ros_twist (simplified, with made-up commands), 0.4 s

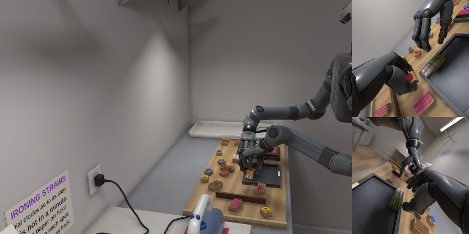R 466 0 100, 0 44 -90, 1 90 44, 42, tips 17 18 123, 26 76 125, 6 76 124, -13 40 67. L 439 127 92, 4 -1 -100, -97 22 -5, 27, tips 17 -26 123, 26 -69 124, 6 -70 124, -14 -42 56. Base. Camera 280 1515 709, 33 -91 -26, -94 -33 -3

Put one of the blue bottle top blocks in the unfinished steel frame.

right_twist: {linear: {x: 0.143, y: -0.082, z: 0.004}, angular: {x: -0.43, y: 0.09, z: -0.74}}
right_gripper: {position: 0.043}
right_thumb: {thumb_x: 0.000, thumb_y: 0.000, thumb_z: 0.000}
right_index: {index_x: 0.000, index_y: 0.000, index_z: 0.000}
right_middle: {middle_x: 0.000, middle_y: 0.000, middle_z: 0.000}
right_ring: {ring_x: 0.000, ring_y: 0.000, ring_z: 0.000}
left_twist: {linear: {x: -0.089, y: -0.117, z: -0.015}, angular: {x: -0.07, y: -0.34, z: 0.52}}
left_gripper: {position: 0.012}
left_thumb: {thumb_x: 0.000, thumb_y: 0.000, thumb_z: 0.000}
left_index: {index_x: 0.000, index_y: 0.000, index_z: 0.000}
left_middle: {middle_x: 0.000, middle_y: 0.000, middle_z: 0.000}
left_ring: {ring_x: 0.000, ring_y: 0.000, ring_z: 0.000}
cmd_vel: {linear: {x: 0.000, y: 0.000}, angular: {z: 0.000}}
